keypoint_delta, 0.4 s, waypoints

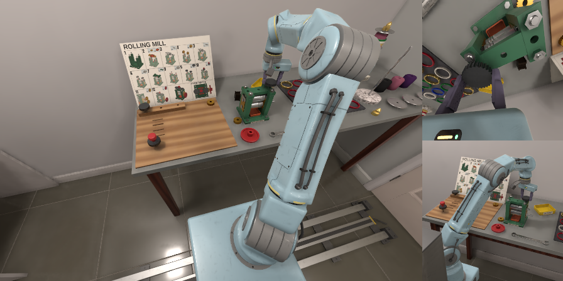R 234 379 638, 0 100 0, -100 0 6, 48. Base. Camera 557, 0 78 63, 100 0 0

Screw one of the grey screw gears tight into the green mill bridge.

R512500517465501458533500544 B500500500
